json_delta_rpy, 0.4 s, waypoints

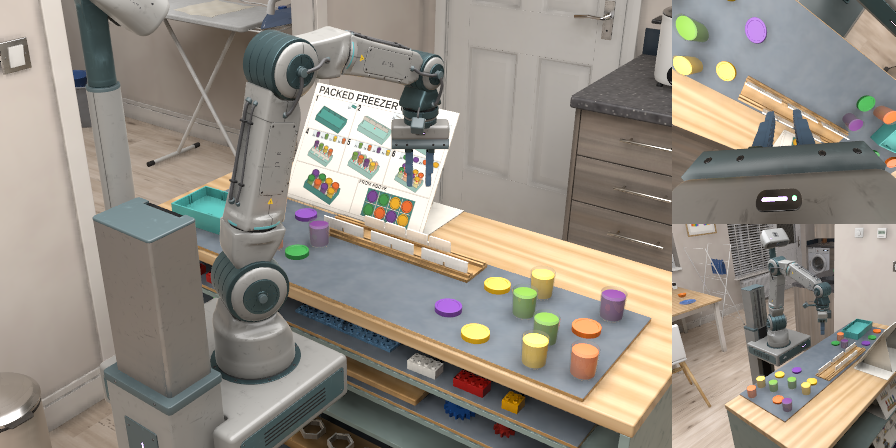R 478 -71 225, -1 0 -100, -58 81 0, 26. Base. Camera -840 -947 910, 69 57 -44, 63 -78 -2

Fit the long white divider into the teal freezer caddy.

{"arm": {"position": {"x": 51.8, "y": 44.8, "z": -74.2}, "rotation": {"roll": 0.0, "pitch": 0.1, "yaw": 29.0}}}
